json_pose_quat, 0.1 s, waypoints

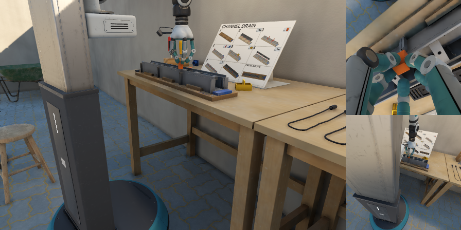R 375 -145 984, 0 0 -100, 98 -18 0, 30, tips 0 -20 147, 16 -5 150, 15 20 147, -14 20 147, -16 -6 150. Base. Camera -383 -900 1100, 64 69 -34, 73 -68 -1
{"arm": {"position": [0.375, -0.145, 0.984], "rotation": [0.000, 0.770, 0.638, 0.000], "gripper": 0.030, "thumb": [0.000, -0.020, 0.147], "index": [0.016, -0.005, 0.150], "middle": [0.015, 0.020, 0.147], "ring": [-0.014, 0.020, 0.147], "little": [-0.016, -0.006, 0.150]}, "base": [0.000, 0.000, 0.000]}

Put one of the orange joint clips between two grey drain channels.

{"arm": {"rotation": [-0.001, 0.770, 0.638, 0.000], "index": [0.008, -0.004, 0.147], "ring": [-0.015, 0.020, 0.147], "little": [-0.008, -0.005, 0.147]}, "base": [0.001, 0.000, 0.000]}
